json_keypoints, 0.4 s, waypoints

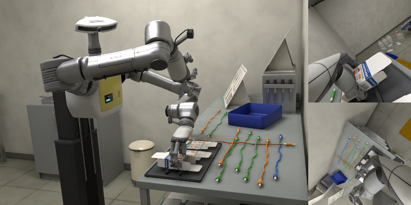R 626 -299 436, 6 100 -4, 11 -4 -99, 62, tips 15 28 134, 25 64 135, 5 150 123, -11 65 131. L 524 -213 43, 1 -24 -97, -2 97 -24, 73, tips 12 -12 136, 25 -99 137, 7 -102 136, -11 -45 61. Base. Camera 945 -1412 563, -38 90 -21, 92 37 -7
{"right": {"points": [618.8, -418.7, 440.0, 621.8, -297.2, 476.5, 630.6, -300.7, 394.7], "thumb": [14.9, 28.3, 133.9], "index": [24.7, 63.8, 135.3], "middle": [5.4, 149.8, 123.3], "ring": [-11.1, 64.7, 131.4]}, "left": {"points": [523.5, -184.9, 159.9, 523.3, -168.2, 32.3, 525.1, -258.3, 54.2], "thumb": [12.0, -11.6, 135.8], "index": [24.9, -99.5, 137.5], "middle": [6.7, -101.5, 135.9], "ring": [-10.7, -45.1, 61.1]}, "base": [0.0, 0.0, 0.000]}

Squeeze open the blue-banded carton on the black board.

{"right": {"points": [618.4, -418.3, 440.4, 621.4, -296.9, 476.7, 630.3, -300.4, 395.2], "thumb": [15.1, 28.3, 133.9], "index": [24.8, 63.7, 135.3], "middle": [5.4, 149.7, 123.2], "ring": [-11.1, 64.6, 131.4]}, "left": {"points": [523.0, -155.3, 158.4, 523.3, -171.9, 34.5, 524.6, -235.7, 62.8], "thumb": [11.5, -22.3, 133.5], "index": [25.3, -91.0, 136.3], "middle": [6.6, -92.3, 134.8], "ring": [-10.7, -46.1, 60.5]}, "base": [-0.1, 0.0, 0.000]}
